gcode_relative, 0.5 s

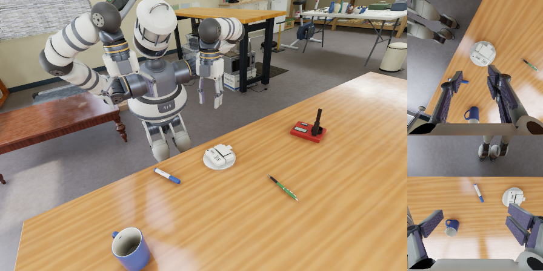R 395 -182 1088, 0 0 -100, 0 100 0, 120. L 422 73 1016, 0 -9 -100, 84 55 -5, 52. Camera 1024 -252 1360, -73 34 -59, 49 87 -10

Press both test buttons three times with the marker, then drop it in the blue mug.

T2 G91 G1 X16.0 Y-85.4 Z-66.8 A-1.7 B-4.2 C-35.6 S46.2
